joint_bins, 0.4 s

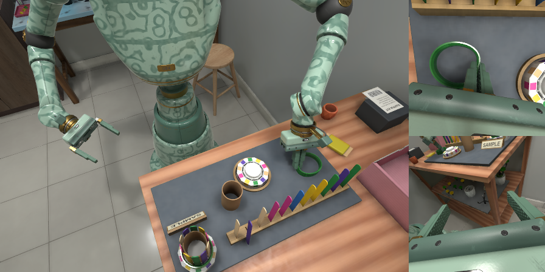R joints -22 41 -8 98 -70 50 -115, 324 -241 847, 50 80 -33, 83 -55 -6, 110. L joints 48 62 -77 93 -147 52 35, 476 386 831, 41 1 -91, 4 -100 1, 4. Torso joints 403. Base. Camera 803 70 1495, -59 4 -81, 12 99 -4

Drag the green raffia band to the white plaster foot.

128 128 128 128 128 128 128 255 130 130 129 132 128 131 127 15 128 128 128 128
